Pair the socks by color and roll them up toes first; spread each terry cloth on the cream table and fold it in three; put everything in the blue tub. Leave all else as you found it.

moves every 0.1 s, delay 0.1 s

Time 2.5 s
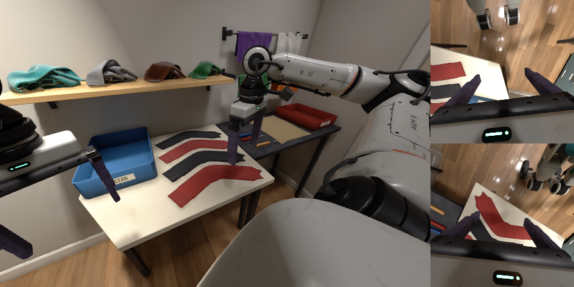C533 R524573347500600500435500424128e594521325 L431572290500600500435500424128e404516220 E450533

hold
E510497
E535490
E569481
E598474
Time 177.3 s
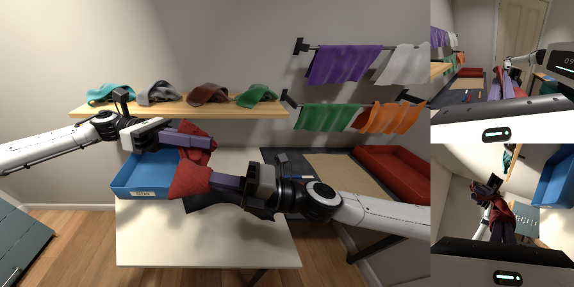C538 R484564304403499524504598517004e621563265 L498547313597501476477478405005e381546275 E500538

L496494489515501496500
L497495489515501497500
L497496490515500497500
L497498491515500496500
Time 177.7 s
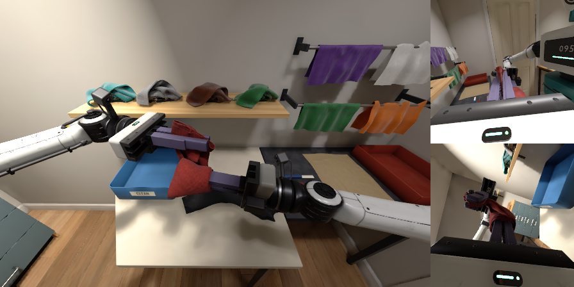C538 R484564304403499524504598517004e621563265 L497545308597501476476502403005e379547271 E500538

L497499492515500496500
L497500492515500497500
L498500492515501497500
L498500492515501497500
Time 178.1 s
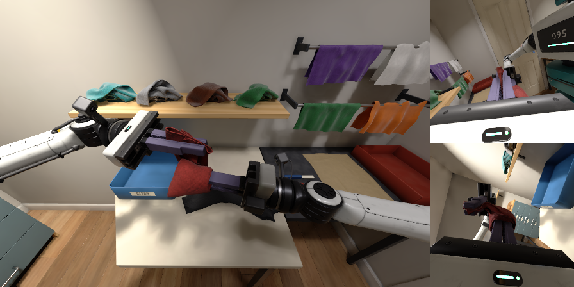C538 R484564304403499524504598517004e621563265 L495544304597501476477526406005e376549268 E500538

L498502492515500497500e496499494
L498502493515500496500
L498502493515500496500
L498503493515500497500
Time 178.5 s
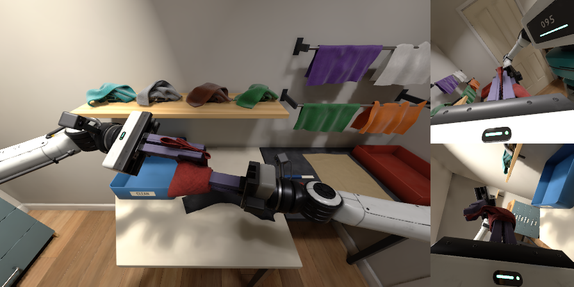C538 R484564304403499524504598517004e621563265 L495545301597500476479548415005e375550266 E500538

L498504493515500497500
L498505494515500497500
L498506495514500497500
L499505495512501497500
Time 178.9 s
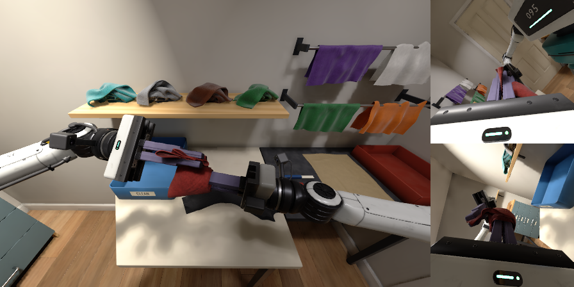C538 R484564304403500524504598517004e621563265 L494547298597501476482567428005e374552263 E500538

L500504496508501498500
L500502498504500499500
hold
hold
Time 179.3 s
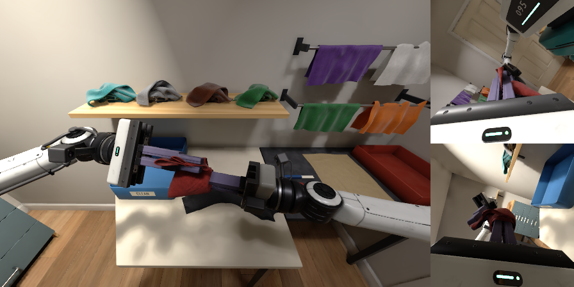C538 R484564304403500524504599517004e621563265 L494549297597500476484574435005e374554262 E500538

hold
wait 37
R500500500502500499500 L499501499504500499500
R500500500505501498500 L499502497508500498500
R500500500507501498500 L499503495511500498500
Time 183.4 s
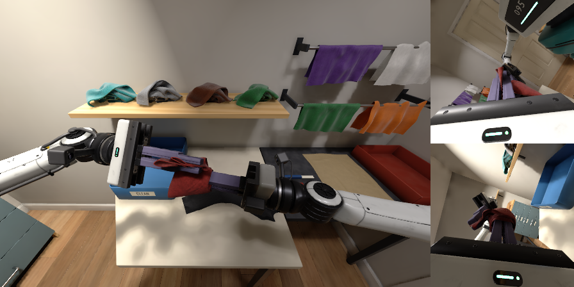C538 R484564304403500524505598519004e621563265 L493549297597500476484577438005e373554262 E500538

R500500500509500498500 L498504494513500497500
R500500500510500498500 L498505494515500496500
R500500500510500497500 L498506494516500496500
R500500500510500497500 L498505494515500496500e497500494
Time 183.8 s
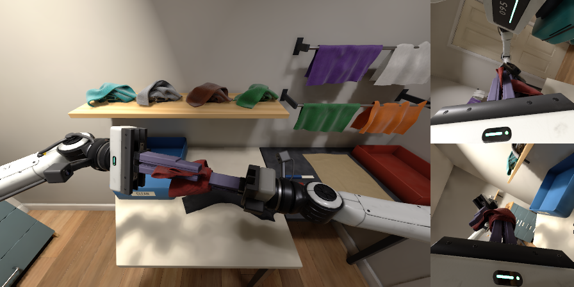C538 R484564304403500524508594532004e621563265 L493551294597500476489589455005e373556260 E500538

R500500500510500498500 L499506495515500497500
R500500500509500498500 L499506495515500497500
R501500501509500497500 L499506496515500496500
R500500500511500497500 L499507496515500496500e500512494
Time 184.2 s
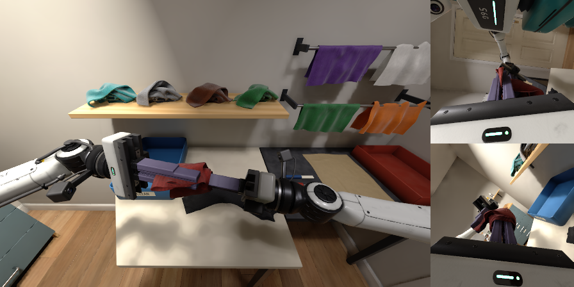C538 R484565304403500524511588546004e621563265 L492554292597500476494597477005e372557257 E500538

R500500500513500497500 L499507496515500497500e501516493
R500500500514500497500 L499507496515500497500e502515494
R500500500515500496500 L499508496515500496500e505523492
R500500501515500496500 L500508496515500496500e511536490
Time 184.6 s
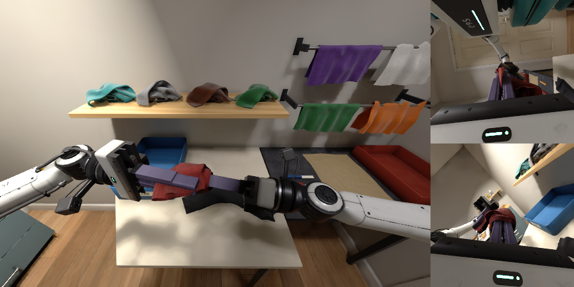C538 R484564304403500524516576563004e621562265 L492557290597501476499600500005e372562255 E500538

R500500500515500496500 L499509497515500496500e516543488
R500500500515500497500 L499509497515500496500e522545489
R501500500514500497500 L500509498515500497500e527545489
R501500500512500497500 L500508499512500498500e527538491
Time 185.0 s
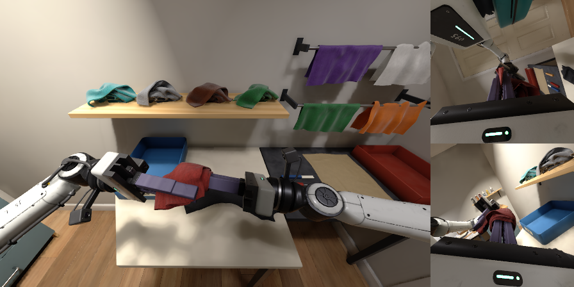C538 R484565304403500524519559578004e621562265 L492561289597500476506597523005e379580250 E500538

R500499501509500498500 L500506500508500498500e522528493
L500503500505500499500e512515496
L500501500
R500500500500501500500 L500500499500500500500
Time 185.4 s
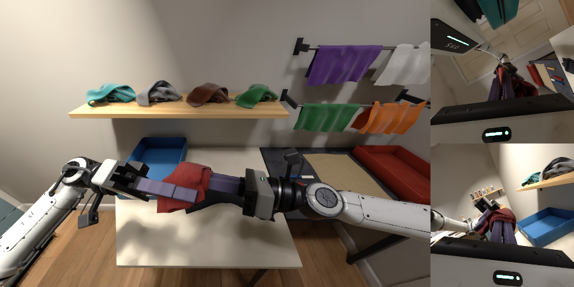C538 R484564304403500524521550584004e621562265 L491563289597501476508594534005e388593247 E500538

hold
hold
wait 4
L499502497500500500511
L498504493e502505492
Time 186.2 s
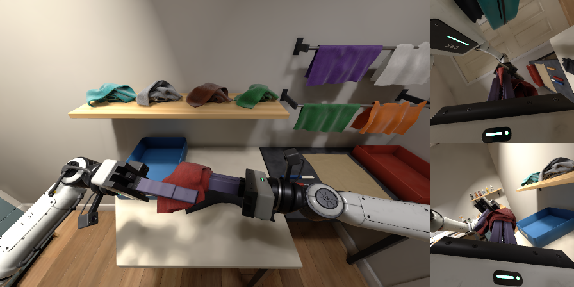C538 R484565304403500524521550584004e621562266 L492563289597500476508594533005e388593247 E500538

L497506489500500499500e504509487
L497508487e504509483
L496509485499500500500e501506481
L495509485497500501500e499504481
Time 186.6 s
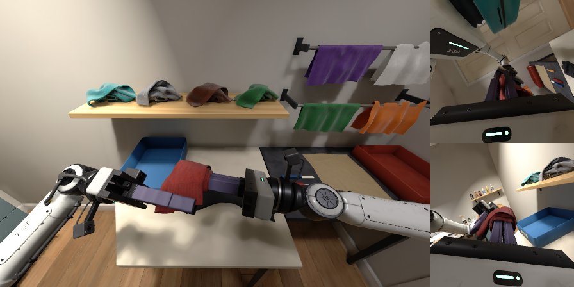C538 R484564304403500524521550584004e621562266 L490566285597500476508594533016e389596242 E500538

L493510486496500501500e501506481
L492509487495500501500e505508480
L491506491493500502500e507508485
L490503496491500502500e506505491
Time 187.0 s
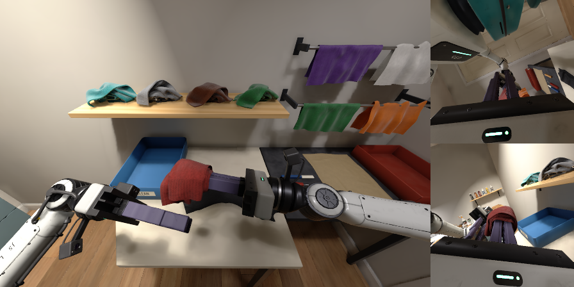C538 R484564304403500525521550584004e621562266 L487570278597500477507596528016e390598232 E500538

L489501499488501503500e499499495
L488500500485501503500e492493497
L487499501484500504500
L486498502485500504500
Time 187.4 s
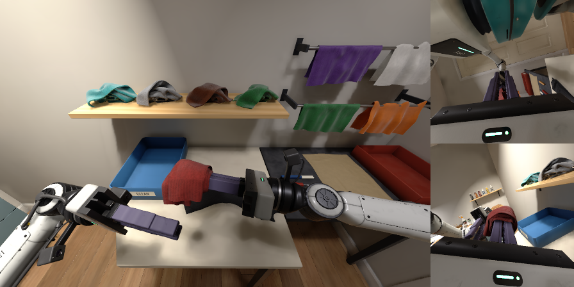C538 R484565304403500524521550584004e621562266 L483571277597500476503599510016e389598229 E500538

L485497503485500503500
L484497504484500503500
L483496506484500504500
L483495507485500504500
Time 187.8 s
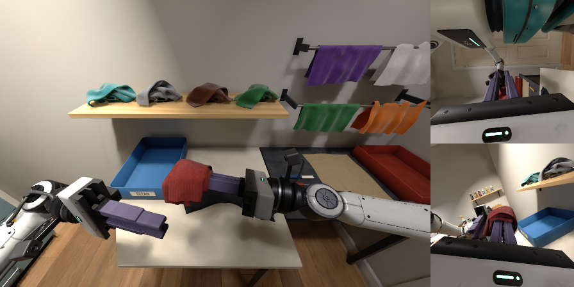C538 R484565304403500524521550584004e621562266 L476569279597500477497599486016e384593228 E500538

L486494507488500503500
L489495506492501502500
L494498503496501501500
hold
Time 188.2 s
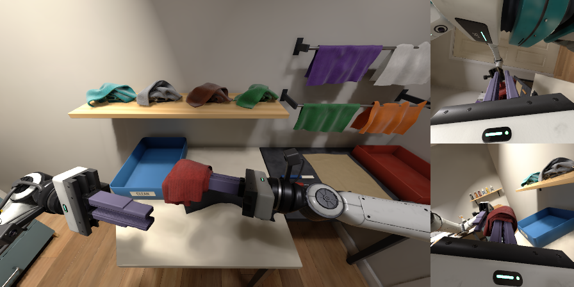C538 R484565304403500524521550584004e621562266 L469567282597500476492594468016e380588230 E500538

hold
hold
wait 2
Le504505500
Le513515500
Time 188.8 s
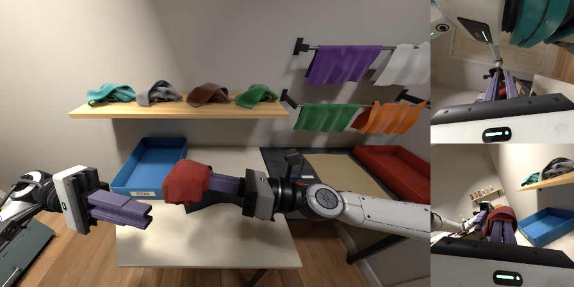C538 R484565304403500524521550584004e621562266 L469567282597500476492594467016e380588230 E500538

Le522524501
Le527526503
Le529525505
Le530523506
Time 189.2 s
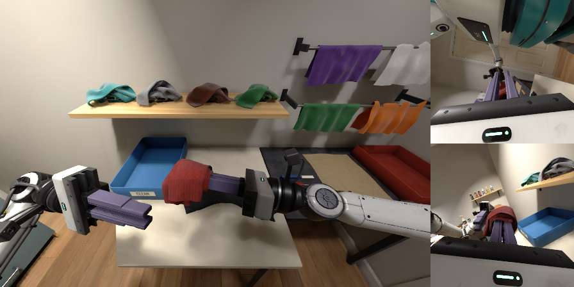C538 R484565304403500524521550584004e621562266 L469567282597500476492594467016e388597231 E500538

Le531521507
L500499500500500500540e532519508
L501498500499498501540e521511506
R500500500499500501500 L501496501498496503540e503502501
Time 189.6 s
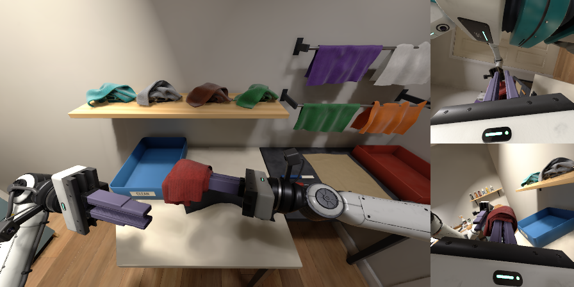C538 R484565304403500524521550584004e621562266 L469567282597500477492594467016e402606234 E500538

R500499500497500501500 L500492502496494506540e491495498
R500500500496500501500 L500489503494491508540
R500500500496500501500 L500489503493489509540
R500500500496500501500 L500489503493489510540
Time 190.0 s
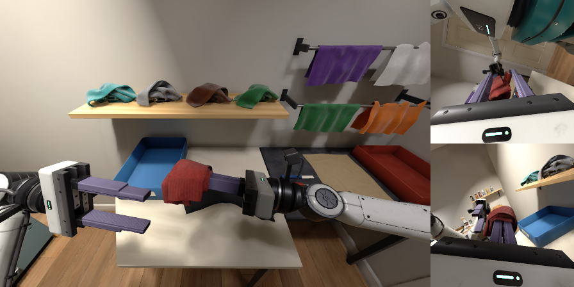C538 R484565304403500524520554581004e621562265 L469563283599509488487590459056e400605233 E500538

R500500500495500501500 L500489503493490509540
R500500500495500501500 L500490503493490509540
R500500500496500501500 L500491503493489509540
R500500500496500501500 L499490503493489509540
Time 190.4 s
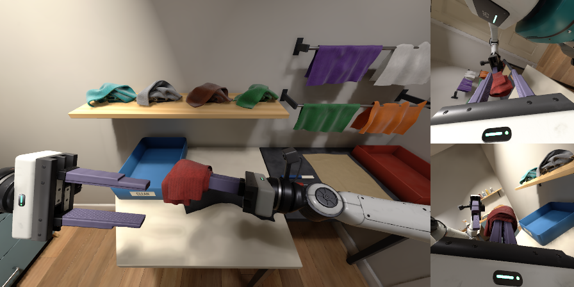C538 R484565304403500524519560577004e621562265 L469559284597523502481582447064e391599233 E500538

R500500500495500501500 L499491504493489509531
R500500500495500501500 L499492504493490509500
R500500500496500501500 L499492503494490509500
R500500500496500501500 L499493503493489509500
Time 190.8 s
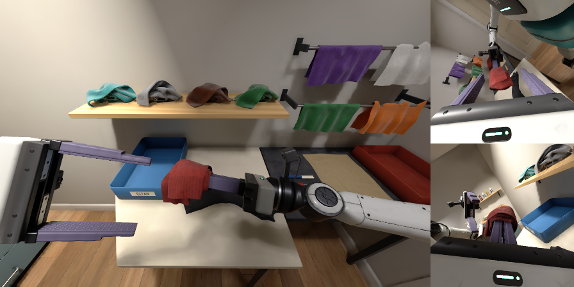C538 R484565304403500524518566573004e621562266 L469555286591538514480573435106e381589236 E500538

R500500500495500501500 L499494503493489509500e481468512
R500500500495500501500 L499494503493490509500e483465514
R501500500495500501500 L499494504493490509500
R501500500495500501500 L499495503493490509500
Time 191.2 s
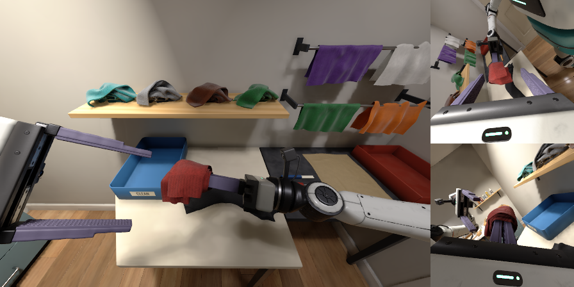C538 R484564304403500524517571568004e621562266 L468552287581553524481563424106e372574242 E500538

R500500500496500502500 L499496502494490509500
R500500500496500501500 L498496503494490508500e493462510
R500500500496500501500 L498496503494490507500e503475522
R500500500496500501500 L498497504494490508500
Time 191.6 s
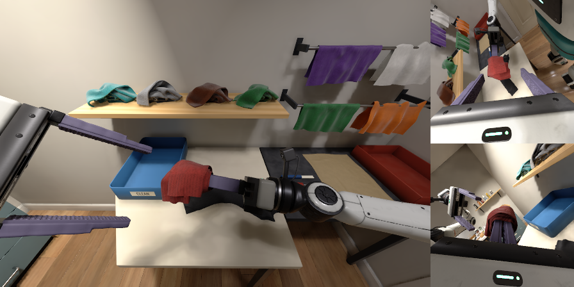C538 R484564304403500524516576563004e621562265 L468550289569566530486552416106e366553245 E500538

R500500500495500501500 L498498504494490509500
R500500500495500501500 L499498503493490509500
R500500500495500501500 L499499503493491510500
R500500500494500502500 L499500503493493511500
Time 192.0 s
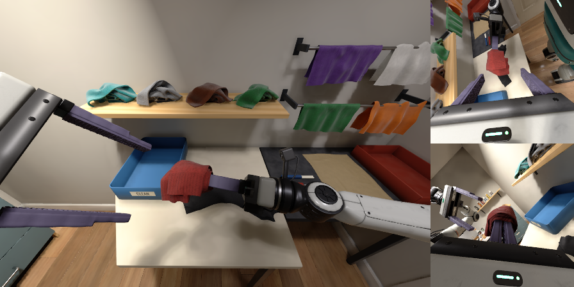C538 R484565304403500524515580558004e621562265 L467550290554578532493542409106e372546261 E500538

R500500500494500502500 L500500504493496512500
R500500500493500502500 L503500505493500513500e522476528
R500500500493500502500 L507500508492502513500e524470524
R500499500492500502500 L510500510492503513500e528472524
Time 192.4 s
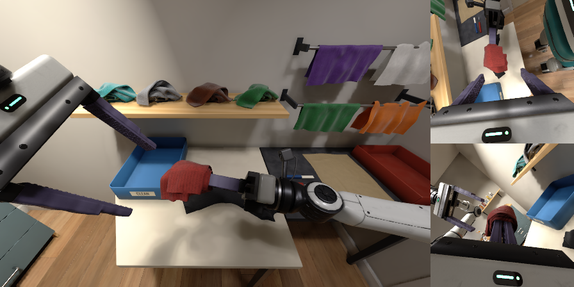C538 R484564304403500524512586549004e621563265 L468550292537590524490530405106e382536275 E500538

R501500500492500502500 L513501513492503513500e530472522
R501500500493500501500 L514501515492503513500e531472519
R500500500493500501500 L515500516493502513500e534472517
R500500500492500502500 L517500516493502513500e536470514
